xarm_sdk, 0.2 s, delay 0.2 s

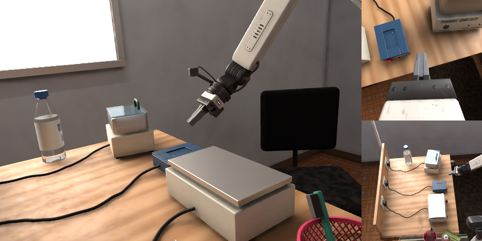R 651 26 1007, 67 40 -63, 55 -83 6, 0. Camera 504 757 1202, 23 -94 -25, -97 -22 -8
arm.set_servo_cartesian([650.5, 25.5, 1006.5, 174.8, -51.0, 37.6])
arm.set_gripper_position(0)

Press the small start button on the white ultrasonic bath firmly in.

arm.set_servo_cartesian([718.5, -23.8, 976.3, 178.4, -56.8, 20.5])
arm.set_gripper_position(3)
